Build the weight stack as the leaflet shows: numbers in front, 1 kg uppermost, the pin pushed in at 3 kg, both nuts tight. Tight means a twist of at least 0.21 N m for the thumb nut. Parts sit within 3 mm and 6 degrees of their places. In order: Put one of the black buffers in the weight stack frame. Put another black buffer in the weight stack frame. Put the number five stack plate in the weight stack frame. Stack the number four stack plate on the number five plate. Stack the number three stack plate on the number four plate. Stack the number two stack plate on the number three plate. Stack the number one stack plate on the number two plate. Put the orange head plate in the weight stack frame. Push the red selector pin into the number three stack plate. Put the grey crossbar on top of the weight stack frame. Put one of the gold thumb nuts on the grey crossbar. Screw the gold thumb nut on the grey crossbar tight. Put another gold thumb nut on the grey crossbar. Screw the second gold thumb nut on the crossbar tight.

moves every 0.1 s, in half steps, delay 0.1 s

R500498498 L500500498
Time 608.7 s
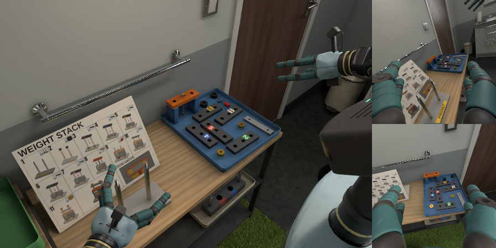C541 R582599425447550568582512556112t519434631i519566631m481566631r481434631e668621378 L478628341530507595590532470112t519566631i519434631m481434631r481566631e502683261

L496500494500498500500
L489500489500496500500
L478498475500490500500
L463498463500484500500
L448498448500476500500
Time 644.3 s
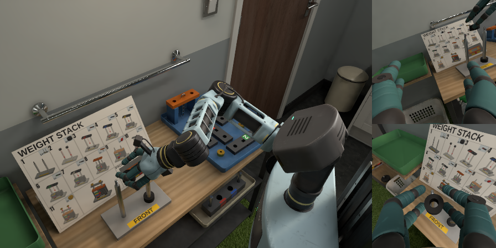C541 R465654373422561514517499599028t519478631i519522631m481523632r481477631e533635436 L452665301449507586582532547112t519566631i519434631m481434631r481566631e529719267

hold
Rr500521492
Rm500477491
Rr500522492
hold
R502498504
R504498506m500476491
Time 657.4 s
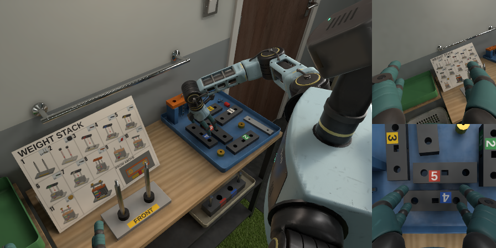C541 R526699477529593525565500424088t519448631i519552631m481552631r481448631e581619468 L452613302449507586582532547112t519566631i519434631m481434631r481566631e529667267

hold
R504514500
R508530499498500502500e492504499
R508544497
R506544498
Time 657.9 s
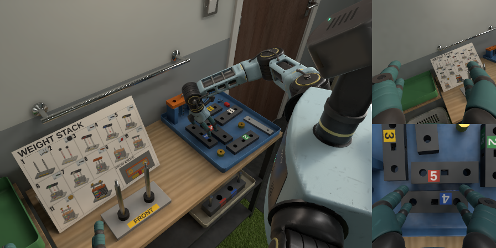C541 R527702477529593524565500424088t519448631i519552631m481552631r481448631e581619468 L452613302449507586582532547112t519566631i519434631m481434631r481566631e529667267

R502536496
R500526496
R493514488
R489506483
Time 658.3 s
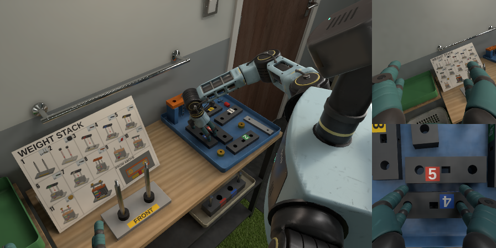C541 R527709477528593524565500424088t519448631i519552631m481552631r481448631e579621467 L452613302449507586582532547112t519566631i519434631m481434631r481566631e529667267

R486502479
R486500479m500501500
R491498485500500500500
R493494490
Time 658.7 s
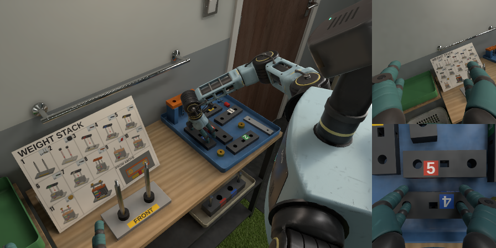C541 R525709474528593524565500424088t519448631i519552631m481552631r481448631e577622467 L453613302449507586582532547112t519566631i519434631m481434631r481566631e529667267

R498484496
R500470496
R500460498m500501500
R502458498
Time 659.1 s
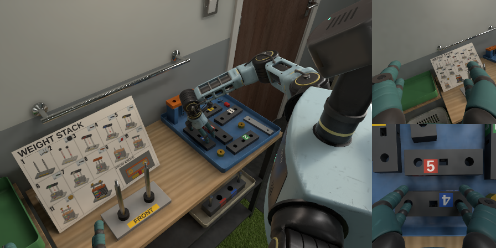C541 R524706473528593524565500424088t519448631i519552631m481552631r481448631e577621467 L452613302449507586582532547112t519566631i519434631m481434631r481566631e529667267

R502472500
R502484500
hold
hold
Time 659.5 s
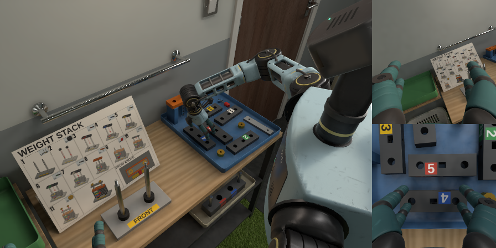C541 R524702473528593524565500424088t519448631i519552631m481553631r481448631e579619468 L453613302449507586582532547112t519566631i519434631m481434631r481566631e529667267

hold
R508500501500512506500t500505500i500495500m500494500r500506500
R517498507501526512500t500511500i500489500m500488500r500512500
R529498512502544522500t500505500i500499500m500499500r500501500
R537496517502558528500t500507500i500488500m500488500r500512500
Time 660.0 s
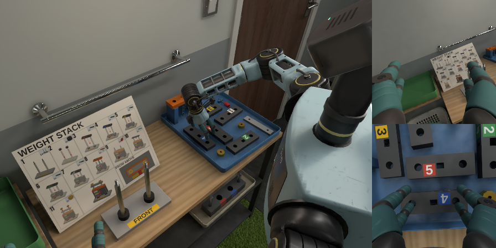C541 R526702474526594522558503418075t519455631i519546631m481546631r481455631e580619468 L452613302449507586583532547112t519566631i519434631m481434631r481566631e529667267

R541496519500570532500i500496500m500495500r500505500
R543496519496576532500m500496500
R543496519494578530500t500507499i500490499m500490499r500510499
R546496521492578529500t500501500i500499500m500499500r500499500
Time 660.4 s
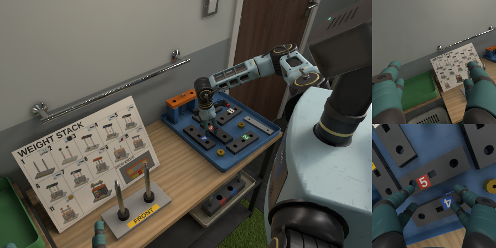C541 R532701477516598513519510402065t519460631i519541631m481541631r481460631e591615469 L453613302449507586583532547112t519566631i519434631m481434631r481566631e529667267

R546496521490576527500t500499500i500501500m500501500r500498500
R543496519490574525500
R535496514489560519500
R525498510491544513500
